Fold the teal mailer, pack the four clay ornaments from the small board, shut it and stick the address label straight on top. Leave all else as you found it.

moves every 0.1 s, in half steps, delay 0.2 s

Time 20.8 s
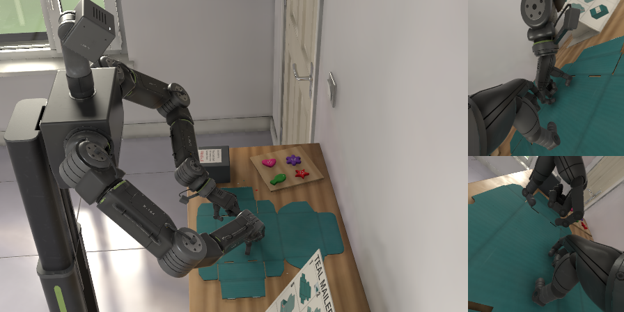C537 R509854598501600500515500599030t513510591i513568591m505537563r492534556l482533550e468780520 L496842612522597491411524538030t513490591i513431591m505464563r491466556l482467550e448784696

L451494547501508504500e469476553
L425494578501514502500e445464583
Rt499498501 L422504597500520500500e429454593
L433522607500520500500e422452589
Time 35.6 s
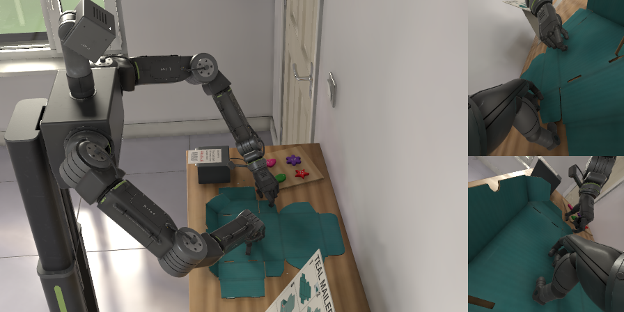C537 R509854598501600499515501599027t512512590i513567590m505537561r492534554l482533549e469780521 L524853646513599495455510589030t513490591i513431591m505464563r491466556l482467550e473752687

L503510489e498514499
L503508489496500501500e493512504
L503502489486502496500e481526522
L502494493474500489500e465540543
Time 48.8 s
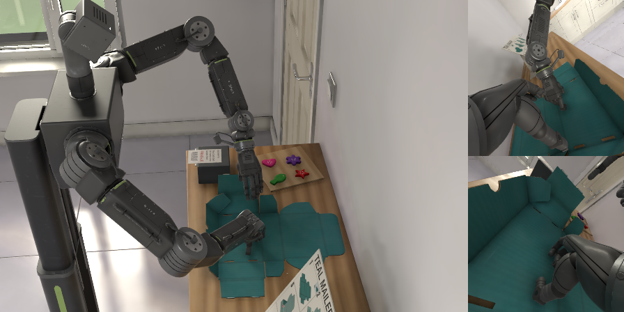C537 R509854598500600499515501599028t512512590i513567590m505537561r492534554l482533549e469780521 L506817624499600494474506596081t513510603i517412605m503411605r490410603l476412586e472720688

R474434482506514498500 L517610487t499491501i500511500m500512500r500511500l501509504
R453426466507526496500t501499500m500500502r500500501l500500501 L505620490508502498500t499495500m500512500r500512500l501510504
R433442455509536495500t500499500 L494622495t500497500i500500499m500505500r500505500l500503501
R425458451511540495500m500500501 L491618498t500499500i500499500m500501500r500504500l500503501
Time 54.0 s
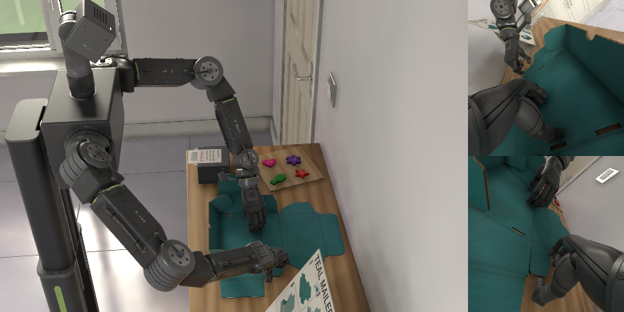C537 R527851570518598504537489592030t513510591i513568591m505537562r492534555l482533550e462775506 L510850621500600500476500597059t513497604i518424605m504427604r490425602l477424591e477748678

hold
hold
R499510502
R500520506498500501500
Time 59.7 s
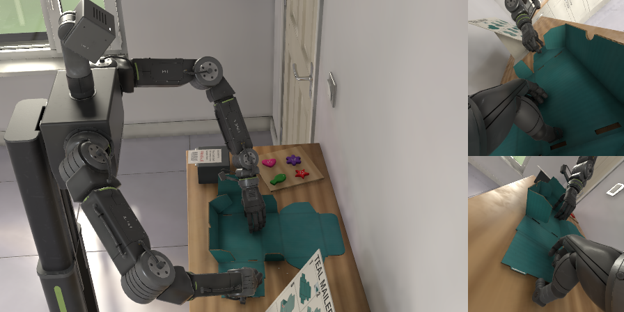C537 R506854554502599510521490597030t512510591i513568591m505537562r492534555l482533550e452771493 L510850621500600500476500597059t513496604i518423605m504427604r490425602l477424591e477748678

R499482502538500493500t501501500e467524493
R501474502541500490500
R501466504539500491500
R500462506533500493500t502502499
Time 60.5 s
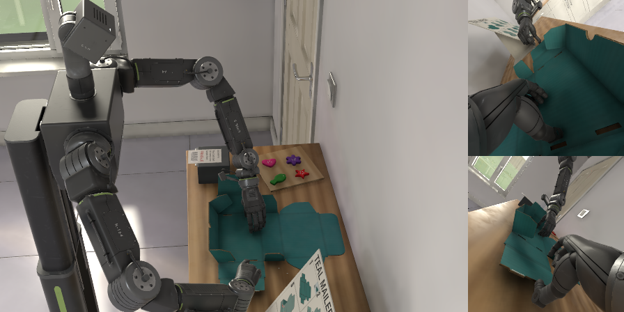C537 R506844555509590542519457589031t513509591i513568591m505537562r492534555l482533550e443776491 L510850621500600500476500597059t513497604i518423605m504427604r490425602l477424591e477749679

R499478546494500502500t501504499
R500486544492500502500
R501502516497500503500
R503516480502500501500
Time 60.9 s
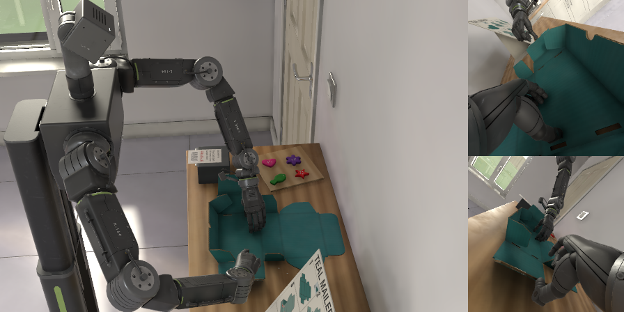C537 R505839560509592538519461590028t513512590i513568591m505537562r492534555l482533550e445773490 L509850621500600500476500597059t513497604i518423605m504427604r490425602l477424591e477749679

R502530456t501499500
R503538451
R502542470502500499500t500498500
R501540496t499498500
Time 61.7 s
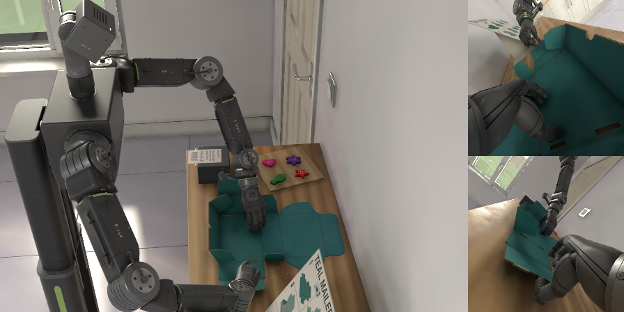C537 R506848557508591540519459589029t513511591i513568591m505537562r492534555l482533550e444778493 L510850621500600500476500597059t513496604i518423605m504427604r490425602l477424591e477748679

R498462551
R500452542
R501450539494500502500
R501448539488500503500
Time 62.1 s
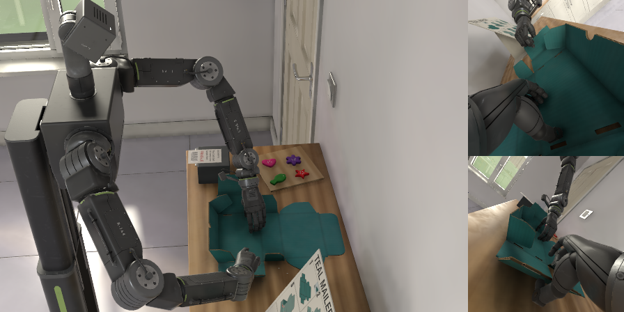C537 R505842566508592539519460590030t513510591i513568591m505537562r492534555l482533550e446776493 L510850621500600500476500597059t513497604i518423605m504427604r490425602l477424591e477748679

R501450546483500505500
R500452550481500506500
R501458556478500504500e557448511
R501464562478500504500t500501500
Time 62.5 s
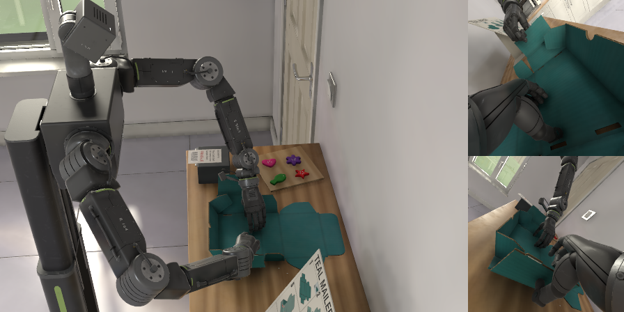C537 R505833573506595531520468593030t513509591i513568591m505537562r492534555l482533550e451769492 L510850621500600500476500597059t513497604i518423605m504427604r490425602l477424591e477748679

R500472566476500505500
R499480569475500507500r500499500
R500492571473500508500
R502502570471500506500
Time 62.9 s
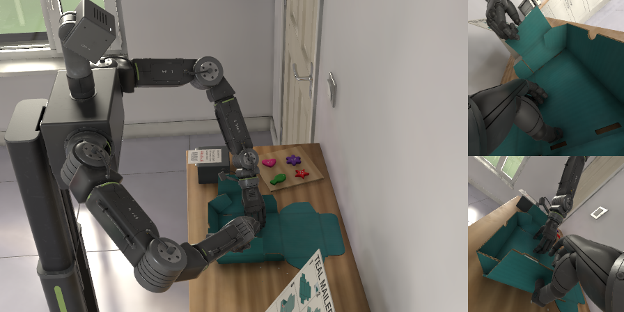C537 R504828583504598518520482596031t512509591i513568591m505537562r492534556l482533550e462761496 L510850621500600500476500597059t513497604i518423605m504427604r490425602l477424591e477748679

R501512568473500506500t501502499
R500522566474502505500e552500572
R501532562478502504500
R501534554480502504500t501504498
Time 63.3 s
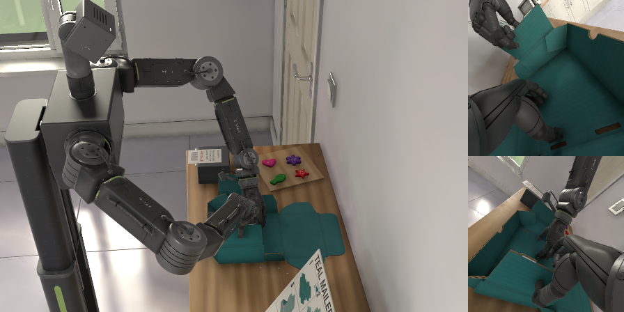C537 R504829594500600501520499598032t512508591i513568591m505537562r492534556l482533550e473760508 L510850621500600500476500597059t513496604i518423605m504427604r490425602l477424591e477748678

R502504520487502504500
R504462484t502506498
R503426462
R502414458
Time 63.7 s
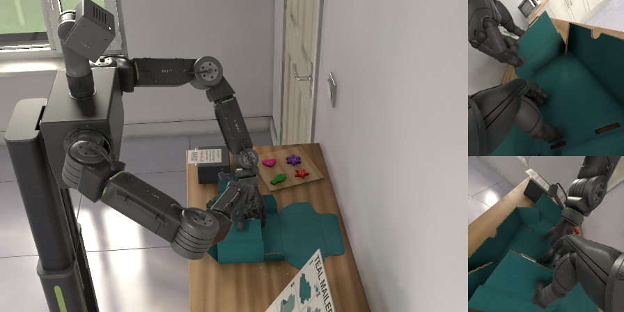C537 R504831599499600491520509598031t512509591i513568591m505537562r492534557l482533550e477760516 L510850621500600500476500597059t513496604i518423605m504427604r490425602l477424591e477748678

R500438471
R501468487t500498500
Rt500497501
hold
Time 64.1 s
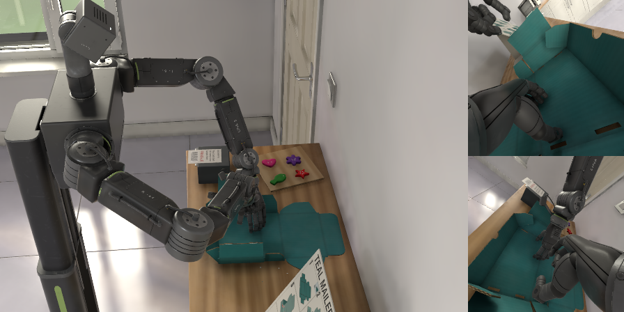C537 R504818593499600491521509597027t513513590i513568591m505537562r492533555l482533550e475753508 L510850621500600500476500597059t513496604i518423605m504427604r490425602l477424591e477748678

hold
hold
hold
hold
R500502500
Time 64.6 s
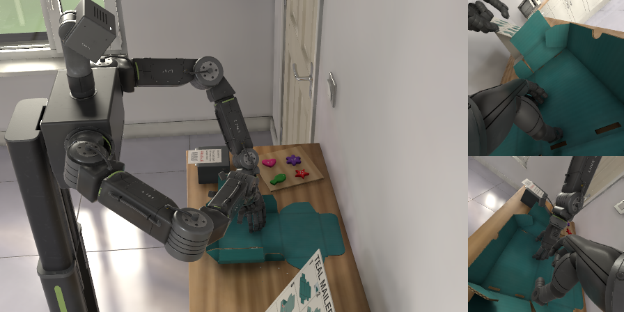C537 R504818592498600491521509597029t513511591i513568591m505537562r492533555l482533550e475753508 L510850621500600500476500597059t513496604i518423605m504427604r490425602l477424591e477748678

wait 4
Rt500498503i499503504
Rt502493510i499509511
Rt501486512i500516512
Rt499482509i501514508
Rt499487504i501510502
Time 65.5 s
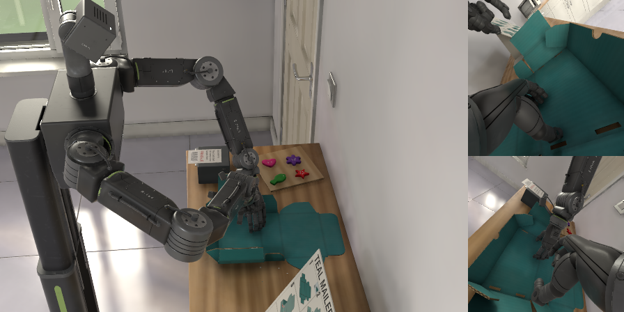C537 R504818592498600492521509597037t514506597i512575599m505537562r492533555l482533550e475753508 L510850621500600500476500597059t513496604i518423605m504427604r490425602l477424591e477748678

Rt499492500
Rt499497500i500502500
hold
hold
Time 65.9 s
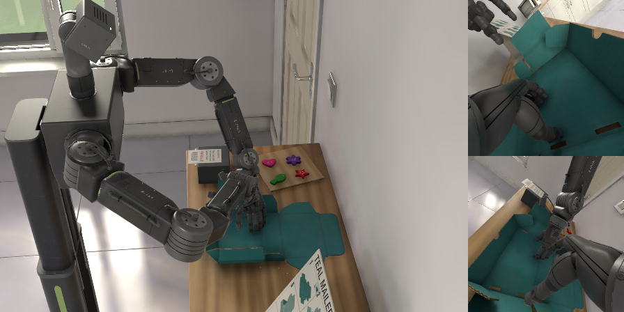C537 R504818592498600492521509597060t513490603i513589604m505537562r492533555l482533550e475753508 L510850621500600500476500597059t513496604i518423605m504427604r490425602l477424591e477748678

R512500497501498502500t500503501i500492502 L494496502
R520500490501494504500t500508502i500486502 L490470495
R530496483504492505500t500513501i500485501 L477462463
R533494476504490507500t500512501i500488500 L463470436t500500501
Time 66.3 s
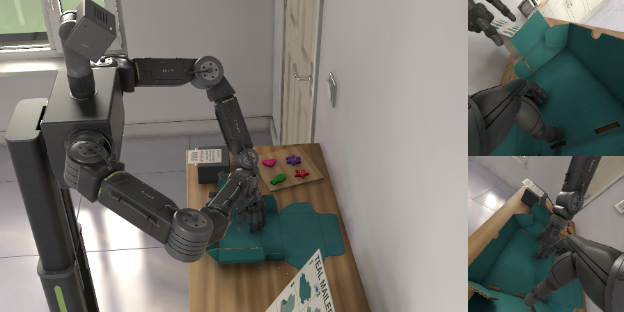C537 R506818592497600492519509598054t512492604i513582605m505537562r492533555l482533550e475753507 L509849621500600500476500597057t513495604i518425605m504426605r490425602l477424591e477747679

R535494471506488507500t500510500i500490500 L458500433t500501500
R539496470507488509500t500509500i500488500 L470526453
R544498471505488509500t500509500 L485542477
R547498474505488509500t500509500i500495500e512506519 L496544493
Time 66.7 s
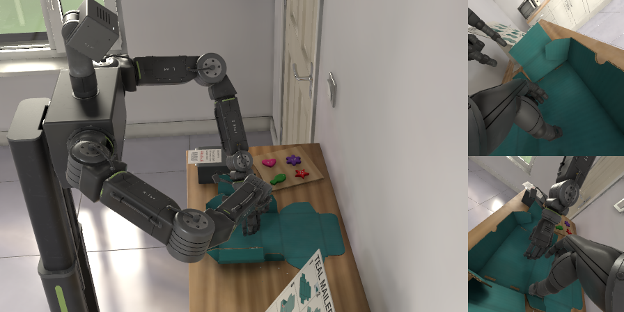C537 R512818587493600495512506599033t513506605i513567606m505537562r492533555l482533550e474754507 L504847611500600500476500597056t513495604i518426605m504426605r490425602l477424591e479745674

R547498474505488509500t500508500i500497500 L499532502
R545498475505488509500t500501499i500494499
R548502472505488509500t501513497i502483496m500500498r500501498l500500498 Lm499499501
R549508474504488507500t500503500i500501500m500500501r500501500l500499500 Lt500499501i499500501
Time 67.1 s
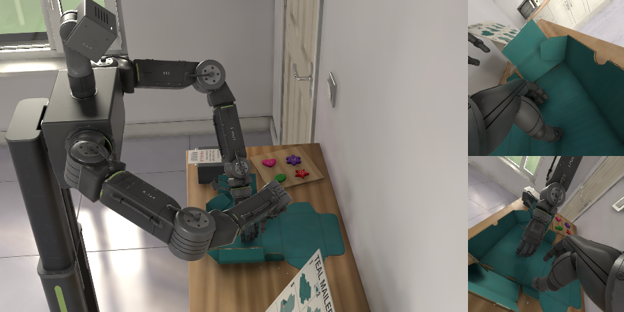C537 R520817582488599497505504600021t513515605i513560605m505536562r492533555l482533550e476755511 L503850610500600500476500597056t513495604i518426605m504427604r490425602l477424591e479748672

R541520478504490507500t501510499i501495499m500500499r500500499l500500499
R532532482504492505500t500497501i499509502m500500501r500500501l500500501 Lm499498502
R522542490503494503500
R513546494 Li499499501
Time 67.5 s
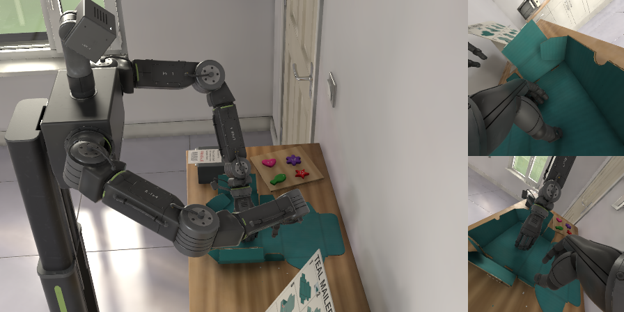C537 R527820578483599499498501600010t513522604i514554604m505536562r492534555l482533549e479758517 L503850610500600499476500597056t513496604i518427605m503427605r490425602l477424591e479748673

R506546498
R502538499 Lm500497502
R502524499 Lt500498501i500498500
hold
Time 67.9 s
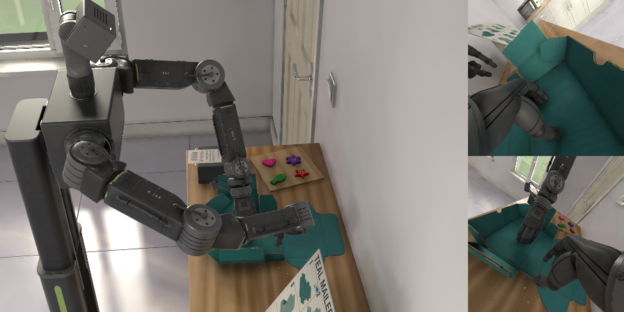C537 R529827577482598500496500600017t513518605i513560606m505536562r492534555l482533550e479763521 L503850610500600499476501597056t512495604i517427606m503427605r490425602l477424591e479748673

hold
hold
hold
R502528506 Lm500496501
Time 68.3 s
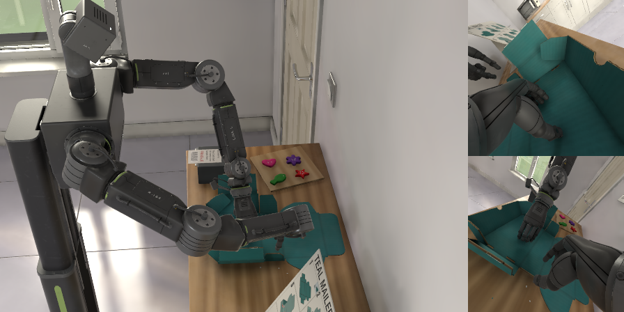C537 R529828577483599499496500600017t513518605i513560606m505536562r492534555l482533550e479763521 L503850610500600500476500597056t513495605i518427606m504427605r490425602l477424591e479748673

R501554510 Li499497499
R501570510e503530539
R502564506
R501544502 L497528505t500499500m499496502
hold
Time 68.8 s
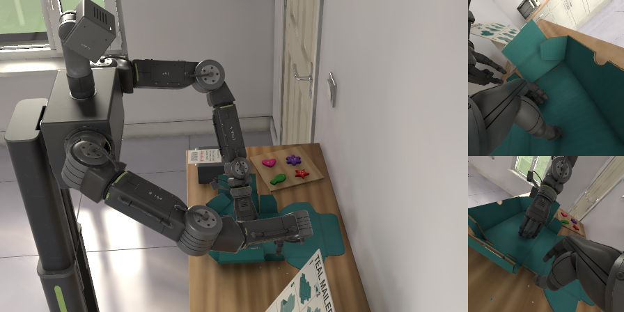C537 R529837578482598500496500600018t513518605i513560606m505536562r492534555l482533550e479768527 L503850610500600500476500597056t513495605i517426605m504427605r490425602l477424591e479748672

Li500499500
Lm499495502
hold
Rt500504500i500496500 Lt499498500i501500501
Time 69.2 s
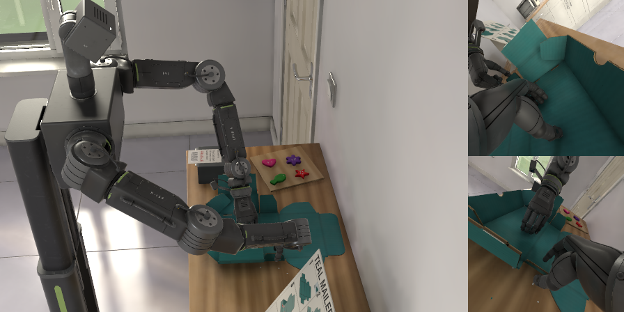C537 R528841578483599499496500600017t513518605i513560606m505536562r492534555l482533550e479769528 L503850610500600500476500597057t513495605i517426605m504427605r490425602l477424591e479748672

Rt500506500i500494500
Ri500494500 Lm499495503
Rt499505500i500494500
Rt499504500i500494500
R502502499t499504500i500494500 Li501501500
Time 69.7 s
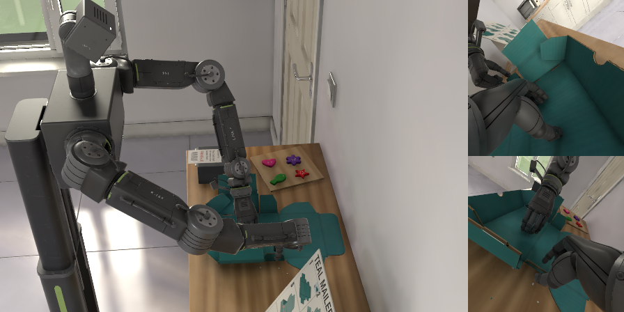C537 R528841579483599499496500600010t513523605i513555606m505536562r492534555l482533550e479769528 L503850610500600499476501597057t513495604i517425606m504427605r490425602l477424591e479748673

Rt500505500i501493500 Lm498494502
Rt500505500i501493500
Rt500505500i501493499
Rt500505500
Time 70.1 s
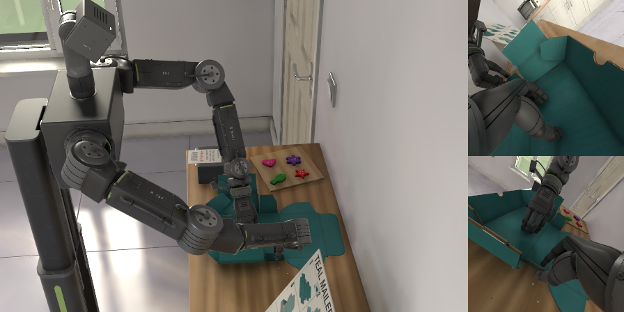C537 R529841578483599499496500600001t512528605i513548606m505536562r492534555l482533550e479769528 L503850610500600499476501597057t513495604i517426606m504427605r490425602l477424591e479748673

Rt501504499i501495499
Rt501512495i502488495m500500498r500500499l500500499 Lm498493502
Rt502518492i503480491m500500497r500500497l501500498 Li501501500
Rt502520491i504478489
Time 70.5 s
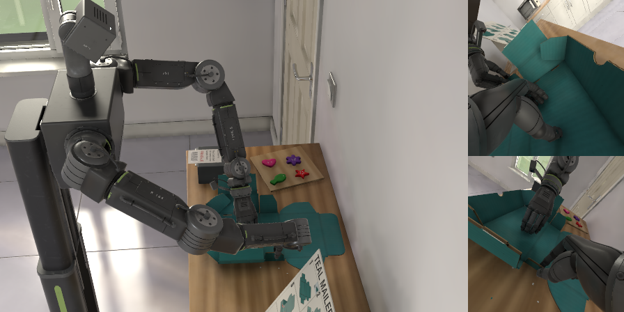C537 R528841578483599499496500600000t512531605i514544606m505536562r492534555l482533550e479769528 L503850610500600499476501597057t513495604i517426605m503427605r490425602l477424591e479748673

Rt503520491m500500497l501500498
Rm500500497r500500498l500500498 Lm498493502
Rr500500498 Lt500497500i501502499m498492502
Rm500500497r500500498l500500498
R498498501 Li501502500
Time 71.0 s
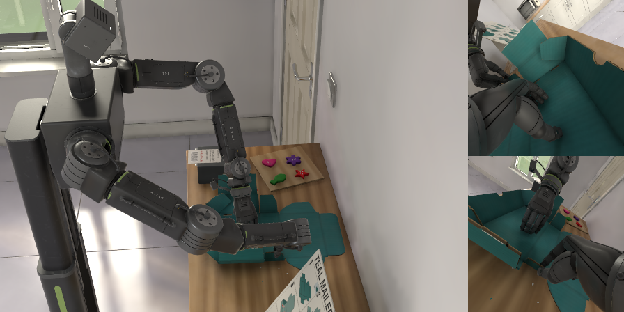C537 R528841579483599500496500600000t513532604i514543605m505537557r492534552l482533547e479769528 L503850610500600500476501597056t512495604i518426605m503427605r490425602l477424591e479748673

R493494504499500496500m500500498r500500498l500501498 Li500500501
R492494502498500494500m500500498r500500498 Li499499501m499493503
R494496502 Lt500498501
Rm500501498r500501498l500501498 Li499498500
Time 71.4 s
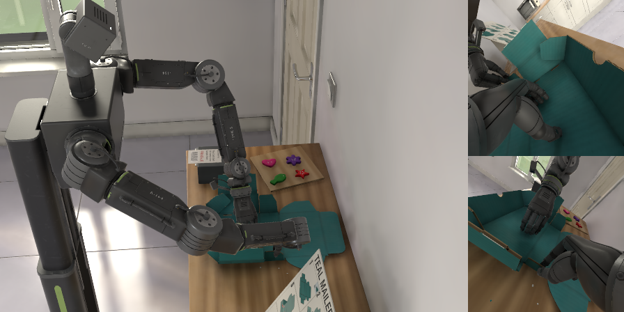C537 R528840579485599499497500600000t513532604i514543605m505537555r492534549l482534545e478768526 L503850610500600499476501597055t512495604i519428605m503426605r490425602l477424591e479748673

Lm499492503
Li499498500
L502500499500500500500
Rt503519492r499501499
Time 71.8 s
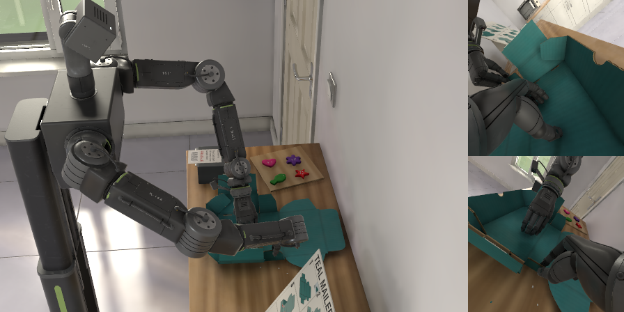C537 R527840579486599499496501600000t512532604i514543605m505538553r492535548l482535543e478768525 L503850610500600499476501597056t513495604i518426605m503427605r490425602l477424591e479748673

L502502499i500501500
Lt500501500m499493501
Lt500502500m498493500
Lm499495500
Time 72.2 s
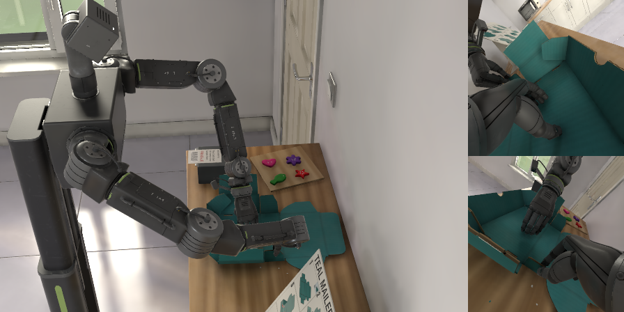C537 R528840579485599499497501600000t513532604i514543605m505538553r491536547l482535543e478768524 L504850610501600498476502597056t513493605i517426605m503424607r490425602l477424591e478748674

R498500501 Lm499498499
Lm500499499
R496498501 L496508501m500500499
R491496498501500498500 L493520504502498501500m500502500
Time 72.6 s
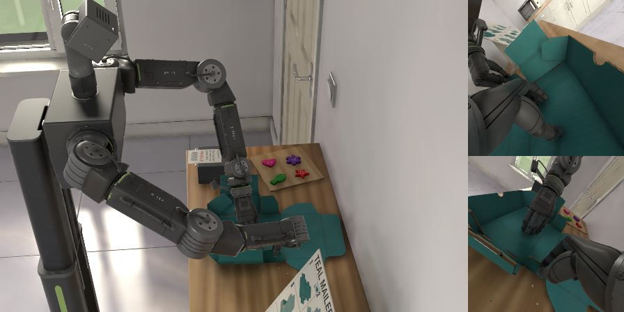C537 R528840579485599499496500600000t513532604i514543605m505538553r491536547l482535543e478768524 L504850609500600499476501597058t513495605i517426605m502421606r490425602l477424591e478748674

R485492500501500496500 L489530505504498501500
R474488505501500489500 L490530507m501503500
R463486511501500481500 L490530507m501504501
R456488515501500475500 Lt502500500i501500500m502505501
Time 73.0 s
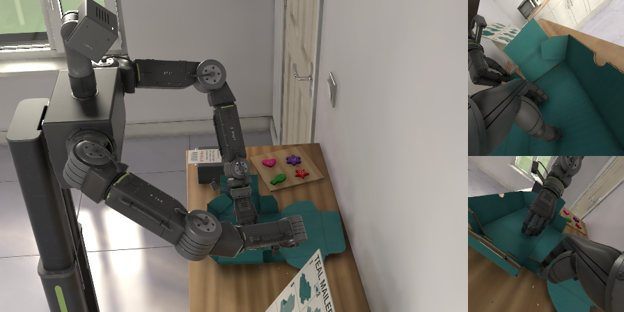C537 R526839579488599499497500600000t513532604i514543605m505538553r491536547l482535543e477767521 L503850609501600500475500597059t511495605i517426605m502421605r490425602l477424591e479748673

R448492513501498468500 Lt503500500m502506501
R445498510500498463500 Lm502507501
R445504505501498460500 Lt503499500m502508501
R447508503502500462500e472486452 Lt504499500m502509501
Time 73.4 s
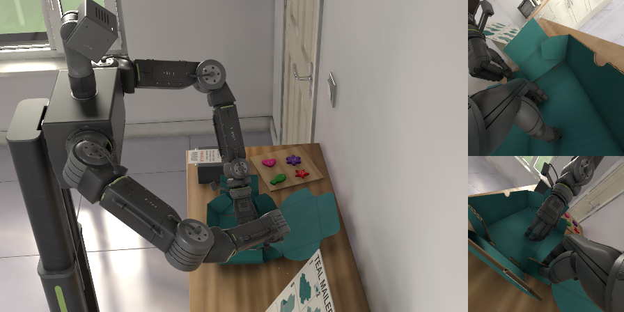C537 R519838581507600499497501600000t511533604i514543605m505538553r491536547l482535543e472765509 L503850609501600500475500597059t511496604i517427605m502422605r490425602l477424591e479748673

R451514504503500466500 Li501500501m503510501
R456518504503500468500 Lt504498501m503511501
R464518504503498474500 Lt505498501m503512501
R476512503501498483500
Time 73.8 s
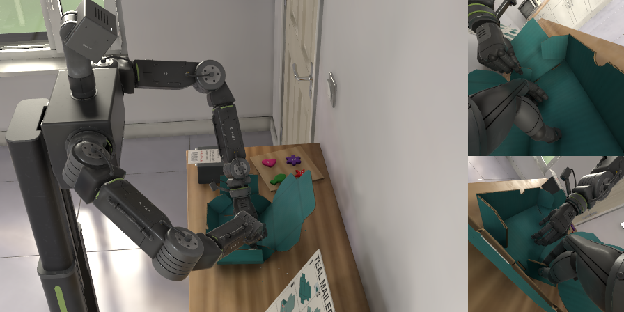C537 R512839581529596500497501600000t512533604i514543605m505538553r491536547l482535543e467763502 L503850609501600499475501597059t511496604i517427605m503423605r490425602l477424591e478748673

Lm501511501
Lt505497501
Lt506497501i501499500
Lt506496501
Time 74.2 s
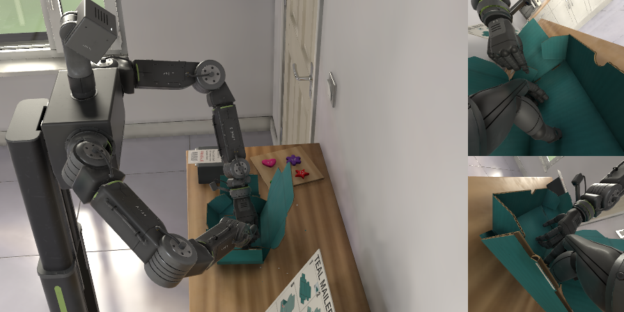C537 R510840581537593501496500600000t512533604i514543605m505538553r491536547l482535543e464765500 L503850609501600499475501597058t511496604i517427606m504425605r490425602l477424591e478748673

Rt506525488i506474485 L490526509t506501501i502494500m500506501r500496500l500496499
Rt507534479i508466475r500501500 L490510509t507508501i502486500m500499502r500491500l500492497
Rt508534479i509465475 L490486509t507512499i502483498m500494502r500488500l500491496
L488452508t507514498i500488498m500491502
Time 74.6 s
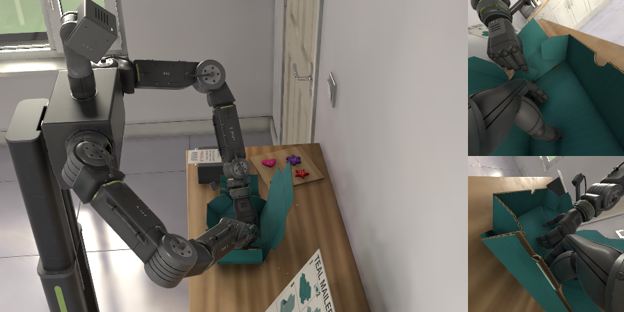C537 R510840581537593501496500600000t512533604i514542605m505538553r491536547l482535543e464765500 L503850609501600500475500597060t511496605i519422606m504425605r490422602l477421590e479748673

Rt507534479 L487416506t499507498i499499499m500491500
R494502502i509465474 L482388511501494502500t496502500m499494499
L478378523501488502500t495499500i499502500m499497498
L473380543501476502500m500498499
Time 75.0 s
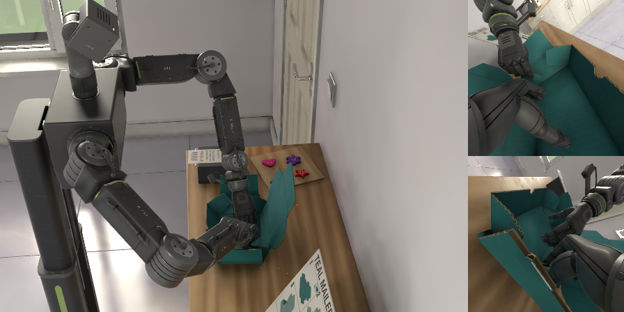C537 R510840581537593501496500600000t512534604i514542605m505538553r491536547l482535543e464765500 L501838610500600501474500597081t516509604i518413605m504415607r490413602l476415587e479736675

L473386558500470500500m500499499e459398566
L473396564500468500500i500500501e449416575
L477412557501472502500e449434569
L484444538501482502500
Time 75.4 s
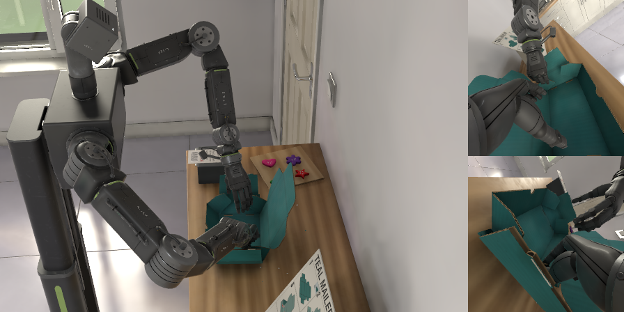C537 R510840581537593502496500600000t512534604i514542605m505538553r491536547l482535543e464765500 L497818619501600500459500591081t513508604i518413605m503414605r490413602l476415587e472718686

L490474517
hold
hold
hold
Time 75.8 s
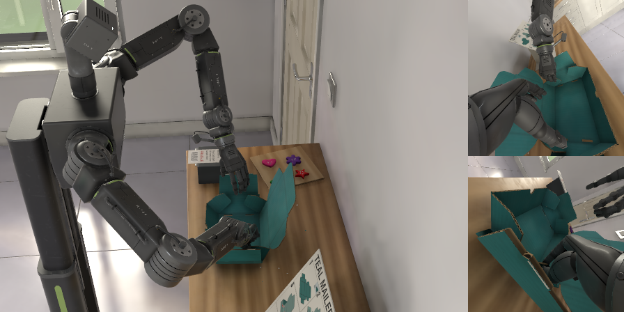C537 R509840581537593501496500600000t512534604i514542605m505538553r491536547l482535543e464765500 L495811623500600501452500588081t513508604i518414605m503414605r490413602l476415587e468713692

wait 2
L496498501
hold
L496498501
hold
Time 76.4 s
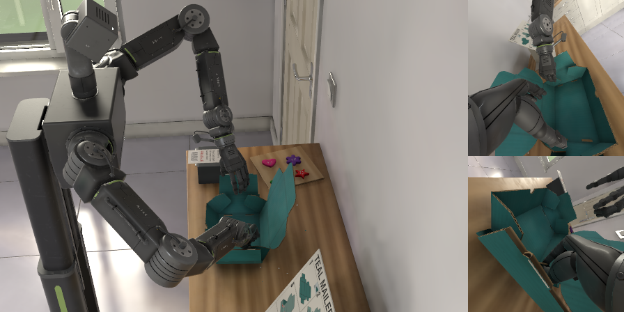C537 R509840581537593501496500600000t512534604i514542605m505538553r491536547l482535543e464765500 L495811623500600501452499588081t513508604i518414605m503414605r490413602l476415587e468713692

hold
L496500499
L493500491498500501500
L487502477494500502500
L478504459488502503500
L469504442482504503500e509560516
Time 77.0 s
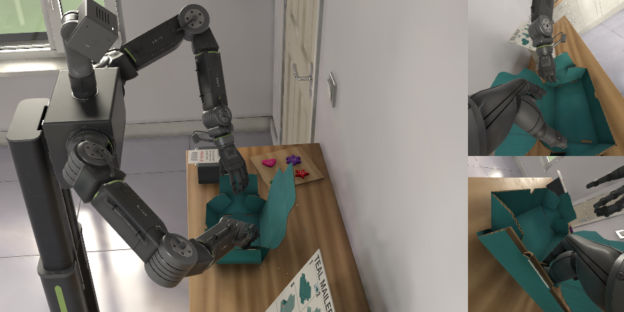C537 R509840581537593501496500600000t512534604i514542605m505538553r491536547l482535543e464765500 L494811622499600500452500588081t513508604i518414605m503414605r490413602l476415587e468714692

L464500431476504505500e505578526
L464492425472500504500e500598529
L463484423470496504500e494608531
L469476430468492503500e483620534
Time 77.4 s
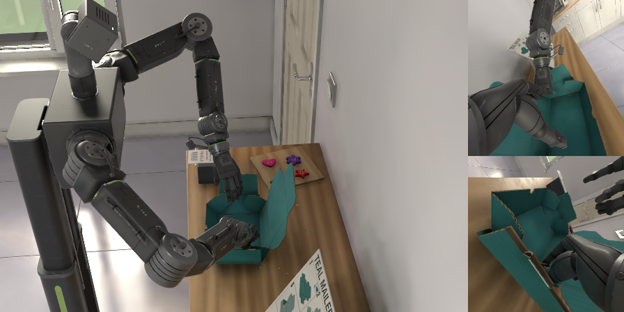C537 R509840581537593501496500600000t512534604i514542605m505538553r491536547l482535543e464765500 L489811610497599488454509588081t513508604i518414605m503414605r490413602l476415587e469725695

L479470442468488503500e470628540
L491466463470482503500e454632542
L505466488471476502500e436632545
L516472518477470500500e420624546
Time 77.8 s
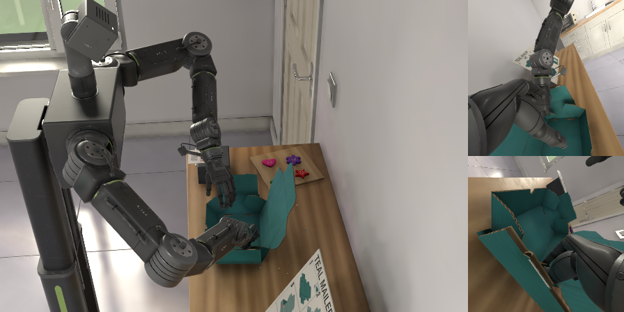C537 R509840581537593502496500600000t512534604i514542605m505538553r491536547l482535543e464765500 L485806598496595470448524582081t513508604i518414605m503414605r490413602l476415587e465746701

L526482549484464501500e406614548
L528494577494462502500e395598547
L529506600501460502500e388580545
L522518621509462504500e383564542
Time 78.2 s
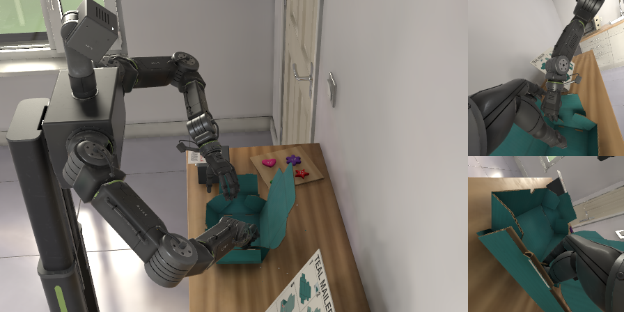C537 R509840581537593501496500600000t512534604i514542605m505538553r491536547l482535543e464765500 L489802604502592460433531567081t513508604i518414605m503414605r490413602l476415587e450766709

L513528633518464503500e382546540
L501532641524466505500e388528536
L492532640529470506500e397512532
L482530632531476508500e408500528
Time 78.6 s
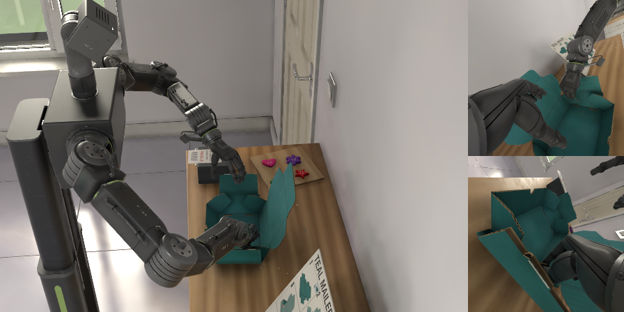C537 R509840581537593501496500600000t512534604i514542605m505538553r491536547l482535543e464765500 L492806626507594468419524553081t513508604i518414605m503414605r490413602l476415587e430774716

L477526623531480508500e420492525
L475520607531484508500e434486523
L476514590527488507500e447484517
L477510573524492505500e460484514
